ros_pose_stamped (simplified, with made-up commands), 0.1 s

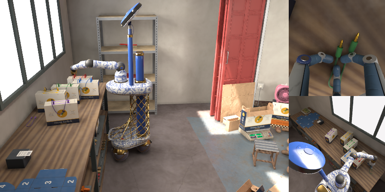R 602 -142 1, -5 -4 -100, 19 -98 3, 20, tips 0 -18 133, 16 9 132, -15 9 132. Base. Camera -55 2855 1039, -5 -93 -36, -100 6 -1
pose: {position: {x: 0.6023, y: -0.1423, z: 0.0014}, orientation: {x: 0.995, y: 0.093, z: -0.029, w: 0.018}}
gripper: {position: 0.0200}
thumb: {thumb_x: 0.0000, thumb_y: -0.0183, thumb_z: 0.1326}
index: {index_x: 0.0158, index_y: 0.0091, index_z: 0.1324}
middle: {middle_x: -0.0151, middle_y: 0.0086, middle_z: 0.1322}
base: {forward: 0.0000, left: 0.0000, turn_left: 0.000}

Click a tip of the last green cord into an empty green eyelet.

pose: {position: {x: 0.6034, y: -0.1413, z: 0.0001}, orientation: {x: 0.995, y: 0.093, z: -0.029, w: 0.017}}
gripper: {position: 0.0128}
thumb: {thumb_x: 0.0000, thumb_y: -0.0133, thumb_z: 0.1326}
index: {index_x: 0.0118, index_y: 0.0071, index_z: 0.1324}
middle: {middle_x: -0.0111, middle_y: 0.0066, middle_z: 0.1322}
base: {forward: 0.0001, left: 0.0000, turn_left: 0.000}
